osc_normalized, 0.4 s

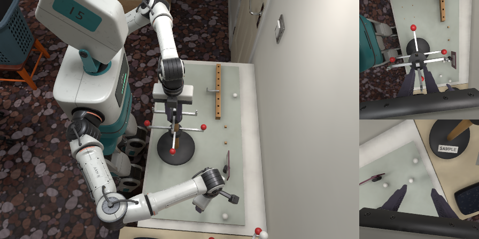R 493 -388 158, 0 0 -100, -56 -83 0, 76. L 356 -133 349, 0 -5 -100, 100 -2 0, 26. Base. Camera 414 -648 1235, -4 50 -87, 100 6 0

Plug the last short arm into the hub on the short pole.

[0.000, 0.000, 0.000, 0.000, 0.000, 0.000, -0.19, 0.060, 0.123, 0.355, 0.002, 0.004, 0.125, 0.60, 0.000, 0.000, 0.000]
